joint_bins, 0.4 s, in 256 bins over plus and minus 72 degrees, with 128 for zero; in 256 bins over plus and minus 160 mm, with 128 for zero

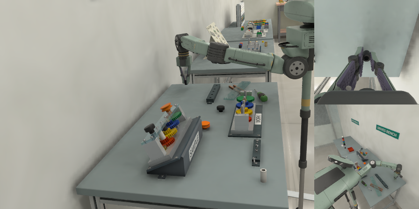R joints 1 105 92 69 75 94 36, 728 -365 56, 0 0 -100, 96 -28 0, 15. Torso joints 604. Base. Camera 793 1551 568, 6 -95 -32, -99 -3 -11

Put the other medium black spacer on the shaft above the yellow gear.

128 129 127 126 127 130 129 19 128 128 128 128
